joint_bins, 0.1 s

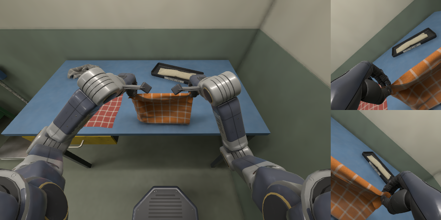R joints 13 41 -35 120 5 -107 26, 493 -113 1076, 23 1 -97, 97 3 23, 0, tips 17 44 122, 20 58 125, 4 55 124, -12 52 122, -27 54 109. L joints 37 60 -60 122 28 -101 47, 489 134 1086, 22 -1 -97, -97 4 -22, 0, tips 16 -43 122, 20 -57 125, 4 -57 125, -12 -53 122, -27 -55 109. Torso joints 608. Base. Head 0 52. Camera 109 1 1462, 61 0 -79, 0 -100 0

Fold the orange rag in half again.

128 129 129 123 129 130 127 0 128 128 128 128 128 128 128 128 128 128 128 128 128 128 128 126 129 129 123 129 129 127 0 128 128 128 128 128 128 128 128 128 128 128 128 128 128 128 128 128 128 128 128 128
